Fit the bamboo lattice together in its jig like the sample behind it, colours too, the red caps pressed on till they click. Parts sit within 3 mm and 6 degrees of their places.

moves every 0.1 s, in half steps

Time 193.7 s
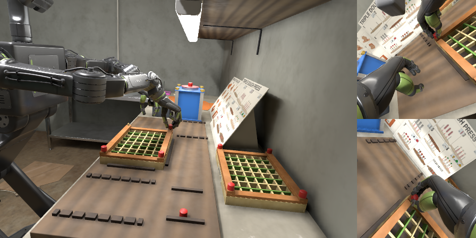C516 R496574488500600500597499526010t515533624i524557625m506559625r490543556l478541551e435524411 L468570522500600499400500507033t515477624i524429626m506429626r490460566l479461559e402521589

hold
R498500499t501505498i499497499m500497498
R498502499t500499500i500499500m500499500
R497502498t500498500i500502500m500502500
R497502498t500497500i500504500m500504500
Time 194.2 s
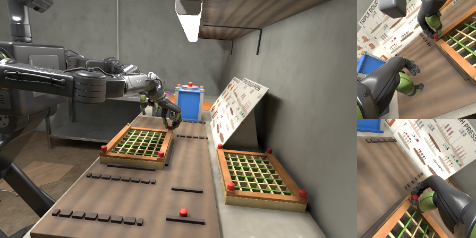C516 R496574488501600500597499526013t515531624i525558626m506560626r490543556l478541551e435524412 L468570522500600499400500507033t515477624i524429626m506429626r490460566l479461559e402521589

R497498498t500493500i500510500m500508500r500499502l500499501
R498492499t500495500i499510500m500507500r500498506l501498505
R498476499i499506500m500504500r500499505
R497462495i499501500r500499503
R500462474i500499500m500499500r500500502l500500502
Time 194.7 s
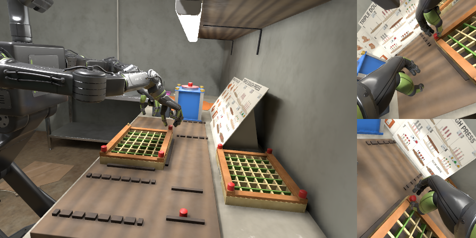C516 R496570488501600500597499526027t515526624i524568626m506568625r490541561l479539555e436522411 L468570522500600499400500507033t515477624i524429626m506429626r490460566l479461559e402521589

R503474448r500500502
R506488415502502501500r500500502l500500502e498496432
R508498391r500500502e492500411
R509502374500502500500r500500502l500500502e485504403
R508506368r500500502e476506402
